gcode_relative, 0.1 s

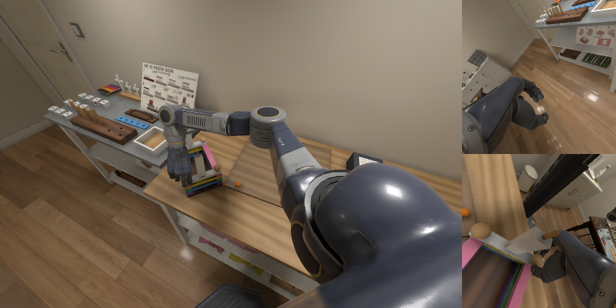R 519 -123 122, 17 7 -98, -94 30 -14, 23, tips 14 28 124, 24 65 125, 6 66 125, -10 40 64, -21 39 58. L 386 411 250, 0 0 -100, -99 -17 0, 32, tips 15 -23 124, 23 -70 125, 7 -70 125, -10 -40 66, -22 -39 59. Base. Head -34 46. Camera 100 -44 656, 57 -39 -72, -56 -83 0

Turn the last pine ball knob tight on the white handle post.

T1 G91 G1 X0.0 Y0.0 Z0.0 A0.2 B-0.1 C-10.3 S7.7
T1 M100 (index) -0.5 -1.2 0.6
T1 M100 (ring) 0.0 -0.1 -1.7
T1 M100 (little) 0.3 1.0 -1.8
T2 G91 G1 X0.1 Y0.3 Z-0.2 A0.0 B0.0 C0.0 S32.2
